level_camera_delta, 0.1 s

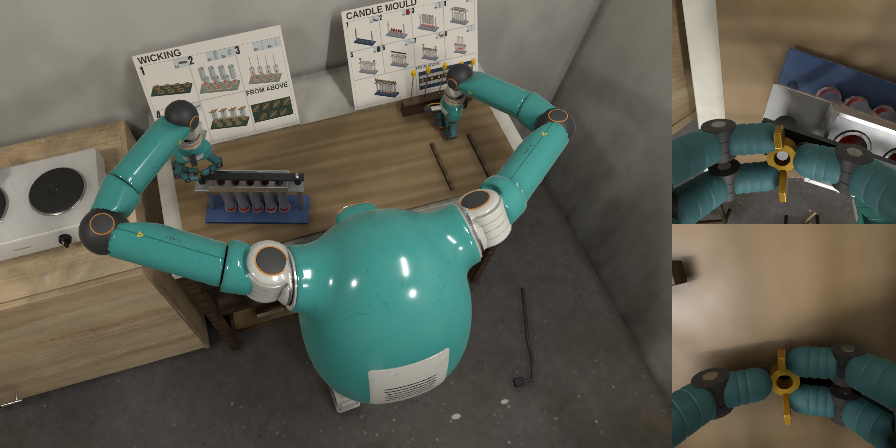R 312 1322 1033, -1 100 2, -22 -2 98, 8, tips 0 -15 129, 12 10 131, -12 10 131. L -369 1143 757, -7 100 1, 97 7 24, 6, tips 0 13 129, 12 -10 130, -12 -9 130. Base. Camera 2193, -2 88 47, 100 2 0

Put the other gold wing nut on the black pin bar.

R501503499500500500492t500504498i500498498m500499499 L500501500500500500494t500495498i500506497m500502499 B500500500
